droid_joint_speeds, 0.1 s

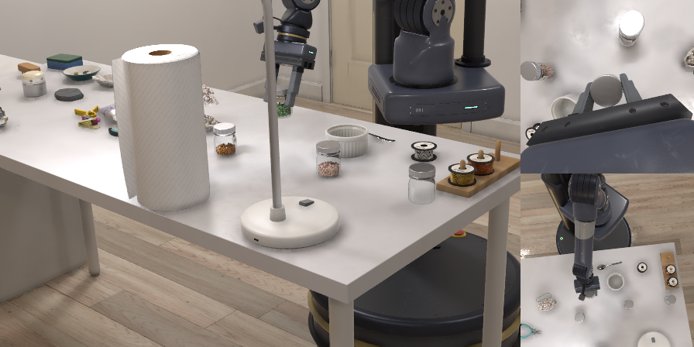R joints 59 26 108 18 24 148, 311 -362 107, 30 -26 -92, -67 -74 -1, 47. Torso joints 414. Camera 2070 -439 636, -93 1 -37, 4 100 -5

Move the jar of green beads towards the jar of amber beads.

[0.37, 0.28, -0.01, 0.34, -0.22, -0.42, 0.68, 0.000]
